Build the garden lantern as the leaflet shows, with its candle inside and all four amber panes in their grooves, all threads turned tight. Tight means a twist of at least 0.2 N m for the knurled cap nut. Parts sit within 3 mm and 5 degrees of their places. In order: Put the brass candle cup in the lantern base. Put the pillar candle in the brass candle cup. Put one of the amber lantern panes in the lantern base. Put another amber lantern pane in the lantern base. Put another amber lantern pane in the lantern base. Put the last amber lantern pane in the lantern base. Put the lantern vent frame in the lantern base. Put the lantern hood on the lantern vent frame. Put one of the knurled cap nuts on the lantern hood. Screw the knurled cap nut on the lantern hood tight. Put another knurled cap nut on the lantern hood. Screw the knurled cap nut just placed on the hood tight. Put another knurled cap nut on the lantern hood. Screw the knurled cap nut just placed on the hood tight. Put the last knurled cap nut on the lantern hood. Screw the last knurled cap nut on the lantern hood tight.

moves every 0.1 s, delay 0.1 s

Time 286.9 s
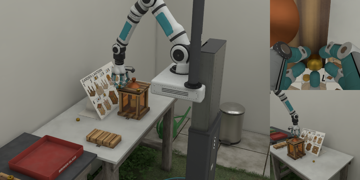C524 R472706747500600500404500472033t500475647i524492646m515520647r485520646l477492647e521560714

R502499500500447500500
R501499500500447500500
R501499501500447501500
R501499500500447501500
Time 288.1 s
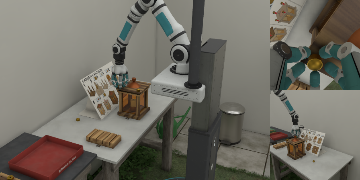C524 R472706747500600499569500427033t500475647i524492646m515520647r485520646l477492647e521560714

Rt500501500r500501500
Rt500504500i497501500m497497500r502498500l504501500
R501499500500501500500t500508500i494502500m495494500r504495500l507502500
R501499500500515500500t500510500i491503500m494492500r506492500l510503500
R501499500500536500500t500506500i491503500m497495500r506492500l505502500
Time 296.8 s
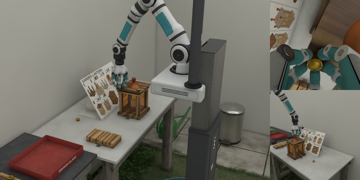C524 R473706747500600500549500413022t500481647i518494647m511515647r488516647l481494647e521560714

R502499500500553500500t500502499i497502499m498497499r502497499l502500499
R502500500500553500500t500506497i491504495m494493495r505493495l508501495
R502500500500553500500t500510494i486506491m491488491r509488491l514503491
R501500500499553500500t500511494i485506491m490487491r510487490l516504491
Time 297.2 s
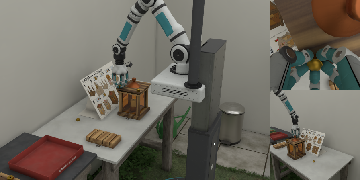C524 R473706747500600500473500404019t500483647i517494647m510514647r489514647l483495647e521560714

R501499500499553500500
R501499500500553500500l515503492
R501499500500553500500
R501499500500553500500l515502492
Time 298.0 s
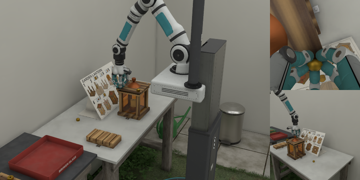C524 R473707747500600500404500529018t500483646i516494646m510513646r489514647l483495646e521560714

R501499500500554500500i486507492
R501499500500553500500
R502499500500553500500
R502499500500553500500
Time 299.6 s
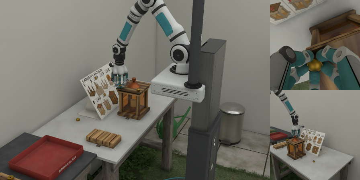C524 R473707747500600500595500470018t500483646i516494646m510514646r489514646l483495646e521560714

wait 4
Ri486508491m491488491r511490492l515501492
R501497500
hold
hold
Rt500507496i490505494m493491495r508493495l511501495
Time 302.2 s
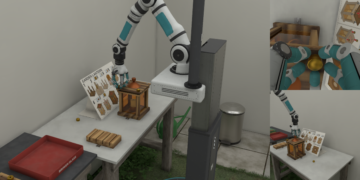C524 R473706747500600500465500594032t500476646i522492646m514519646r486519646l477492646e521560714

R501499500500447500500
R501499500500447500500
R501499500500447501500
R502499500500447501500
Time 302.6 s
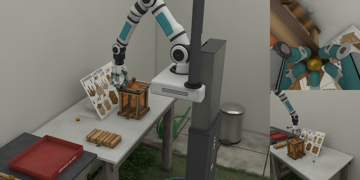C524 R472706747500600499408500540032t500476646i522492646m514519646r486519646l477492646e521560714

R502499500501447500500
R501499500501447500500
R501499500500447500500
R501499500500447500500
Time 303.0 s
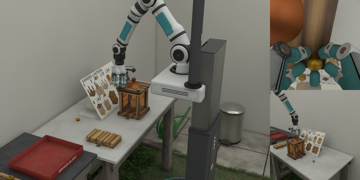C524 R473706747500600500407500463032t500476646i522492646m514519646r486519646l477492646e521560714

R501499500500447500500
R501499500500447500500
R501500500500447500500
R501500500500447501500
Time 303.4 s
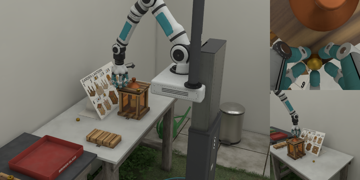C524 R472706747500600500462500408032t500476646i522492646m514519646r486519646l477492646e521560714

R501499500500447501500
R502499500500447500500
R502499500500447500500
R501499500500461500500
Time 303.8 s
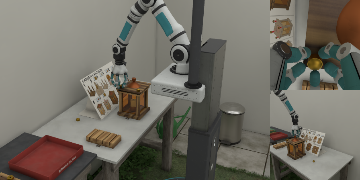C524 R473706747500600500539500408032t500476646i522492646m514519646r486519646l477492646e521560714

R501499501500482501500
hold
R502499500500500500500
hold
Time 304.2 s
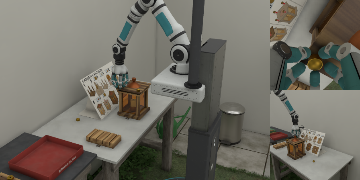C524 R472706747500600499569500428032t500476646i522492646m514519646r486519646l477492646e521560714

Ri501500500l499500500
Rt500503500i497501500m498498500r502497500l503501500
R501499500500502500500t500507500i494502500m496495500r504495500l506502500
R501500500500515500500t500510500i491503500m494492500r506492500l509503500
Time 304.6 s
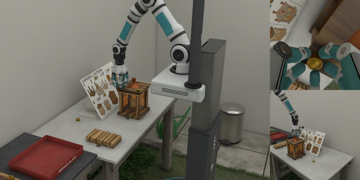C524 R473706747500600500569500427030t500477646i522493646m514519646r486518647l477493646e521560714

R501500500500536500500t500504500i496502500m497496500r503496500l509503500
R501499500500549500500t500498500i498501500r501500500l504501500
R501500500500553500500t500505498i495502497m497495497r503494497l504501498
R501500500500553500500t500512494i487505492m491488492r508487491l511503492
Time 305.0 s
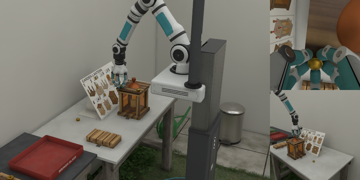C524 R472706747500600500521500402022t500480647i518494647m511515647r490516648l483495648e521560714

R502500500500553500500t500517492i479508487m487482487r513481487l520506487
R501500500500553500500t500517491i478508486m486481486r514480485l521507486
R501499500500553500500
R501499500500553500500t500516491i480509487l521505487
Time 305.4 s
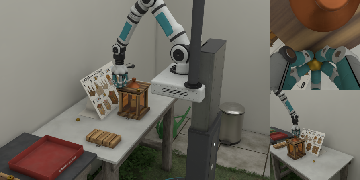C524 R473706747500600500445500417018t500483647i515493646m510513646r492515646l484496646e521560714

R501499500500553500500r512479486
R501499500499553500500
R501499500499553500500
R501499500500553500500
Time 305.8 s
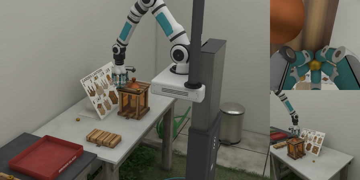C524 R472706747500600500402500481018t500483647i515493646m510513646r491515647l484496646e521560714

R501499500500553500500
R501499500500553500500
R501499500500554500500t500516490i481510487r511479485
R501499500500554500500
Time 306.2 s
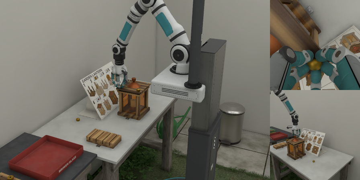C524 R472706747500600500418500557018t500483647i515493646m510513646r491515647l484495646e521560714

R501499500500553500500
R501499500500553500500
R501499500500553501500
R501499500500553501500
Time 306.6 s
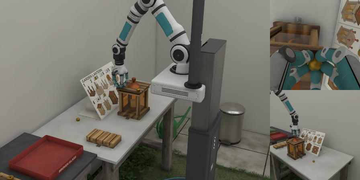C524 R472707747500600500483500599018t500483646i515494646m510513646r491515647l484495646e521560714

R501499500500553500500
R501499500499553500500
R501499500500553500500
R501499500500553500500
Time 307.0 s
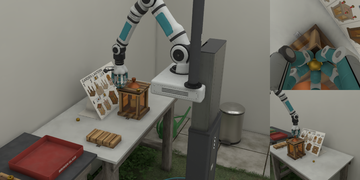C524 R472707747500600500559500581018t500483646i515494646m510513646r491515646l484495646e521560714

R501499500500553500500i481511487m487482486r510478485l521505487
R501499500500553500500
R501499500500553500500
R501499500500553500500
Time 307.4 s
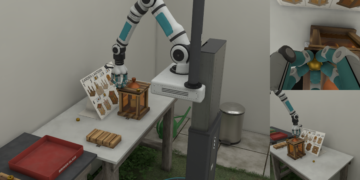C524 R473707747500600500599500515018t500483646i516494646m509514646r491514647l484495646e521560714

R501499500500547500500
R501499500500527500500
hold
hold
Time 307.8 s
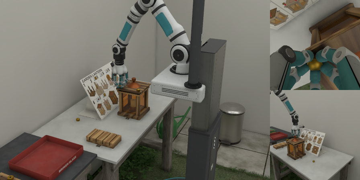C524 R473707747500600499593500462018t500483646i516495646m509514646r490514647l484495646e521560714

hold
hold
Rt500517490i481509487r512479485l520506487
R501500500
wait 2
Rt500511494i487506493m492487492r508485491l513504493
R501500500500499501500t500503499i497501499m498497499r502496499l503501499
Rt500499500i501500500m500501500r500501500l499500500
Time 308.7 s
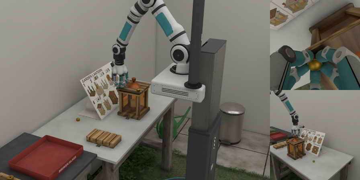C524 R473707747500600499593500463018t500483646i516495646m509514646r490514647l484495646e521560714

R501500500500496500500
R501501500500486500500t500499499i501500499m500500499r500500499l500500499
R501500500501476500500m501500499r500500499l499500499
R501500500501471500500t500496500i503499500m503502500r498502500l497499500
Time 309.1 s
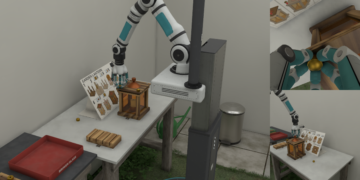C524 R472707747500600499596500472022t500481647i518494646m509516647r489516647l482494646e521560714

R501499500500472500500t500495500i505498500m505504499r496505499l494498500
R501499500500482500500m505504500r496506500
Rm503502500r497504500l497499500
Ri502499501r499501501
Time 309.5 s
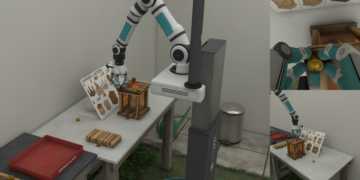C524 R472707747500600500600500508031t500476646i521493646m513519646r486519646l478493646e520560714

Rr500499500
Rt500501501i500500501r501499500
Rt500504500i496502500m497497500r503496499l504501500
R502499500499501500500t500508500i492503500m495494500r505494500l507503500
R502499500499502500500t500508500i490503500m494491500r506491500l510503500
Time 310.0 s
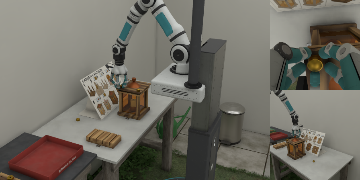C524 R472707747500600500600500509030t500478647i522493647m514519646r486519646l478493646e520560714

R501500500500502500500t500505500i495502500m497496500r503496500l504502500
R501500500500502500500t500499500i500500499m499498500r500499500l500499500
R501500500500502500500t500506496i490503494m495493495r506492494l509503495
Rt500512493i482506489m490486490r511485490l517505490
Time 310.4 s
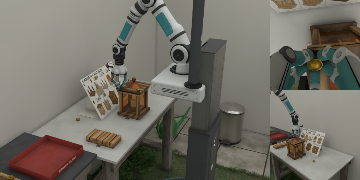C524 R472707747500600500600500506021t500482647i518494647m511515647r489515647l481494647e521560714

R501500500500501501500t500517490i476508485m486482485r514481485l523507485
R501499500500502501500t500516491m487483486l522506486
R501499500500503500500i478506486r513482486
R501499500500508500500
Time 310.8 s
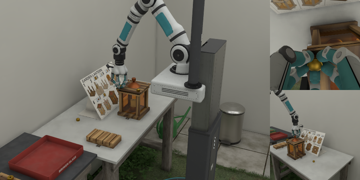C524 R472707747500600500600500503017t500483646i516495646m510513646r490514646l483495646e521560714

R501499500500513500500m487484487
R501499500500512500500
R501499500500509500500
R501499500500507500500
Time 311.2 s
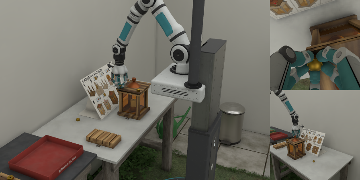C524 R472707747500600500599500488017t500484646i516495646m510513646r490514646l483495646e520560714

R501499500500506500500
R501499500500505500500
R501499500500506500500m486484487l522504486
R501499500500511500500
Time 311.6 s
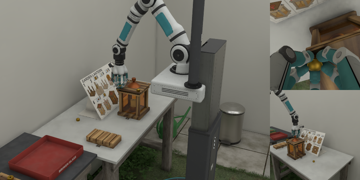C524 R472707747500600500598500479017t500484646i516495646m510513646r490514646l483495646e520560714

R501499500500514500500
R501499500500510500500
hold
hold
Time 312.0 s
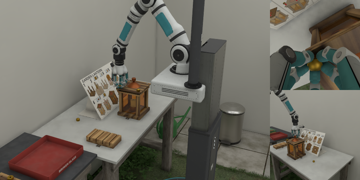C524 R473707747500600500593500464017t500483646i516495646m510513646r490514646l483495646e520560714

R501498500t500511494i483504490m489488491r510487490l517503490
Rt500504498i494501497m496496497r504495497l506501497
Rt500499500i501500500m500501500r500501500l499500500
R501498500
Rt500499500m500500499r499500500
Ri500500499m500500499r500500499l500500499
Rt500497499i502499499m501502499r498502499l498499499
Rt500493500i507497500m504506500r496506500l493497500
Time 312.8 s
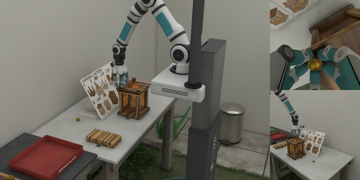C524 R472707747500600500593500464022t500481646i519495647m512515646r489516646l481494646e521560714

Ri508497500m504506500r496506500l493497500
Ri505498501m503504501l495498501
R502499500500495500500t500499500i500499500m501501501r500501500l499500501
R502499500500476500500t500505498i492502497m496495498r504494498l506502498
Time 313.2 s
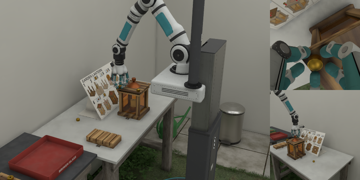C524 R472707747500600500594500465036t500474646i525492647m515521646r485521646l475492646e521560714

R501499500500457500500t500501500i498500500m499499500r500499500l501500500
R501499500500449500500i498501499m499499499r500499500l502501499
R501499500500447501500t500505498i492503496m495493496r505494496l509503496
R501500500500447501500t500500501i501500501m500500501r500500501l500500501
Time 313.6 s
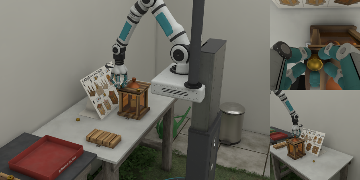C524 R473706747500600500596500527031t500476646i521493646m514519645r486519646l477493646e521560714

R501500500500447500500t500502499i498501499m499498499r502498499l502501499
R501499500500447500500t500505498i492502497m496494497r504494497l507502497
R501499500500447500500t500498501i503499502m502502502r499502502l498499502
R502499500500448500500i504498502m502503502
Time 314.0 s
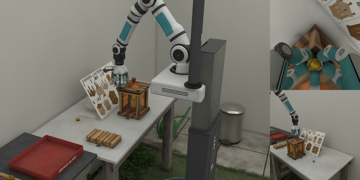C524 R472707747500600500548500587022t500481644i517495644m511515644r489515644l482494644e521560714

R502499500500448500500i506498503m503504503r497505503l495499503
R501499500500447500500i503499501
R501500500500447500500m501501500r499501500l499500500
R501500500500447500500
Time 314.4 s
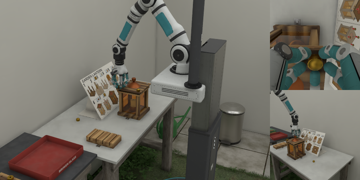C524 R473706747500600500472500596031t500476647i522493647m514519647r486519647l478493647e521560714

R501499501500447500500
R501499501500447500500
R501499500500452500500
R501499500500472500500
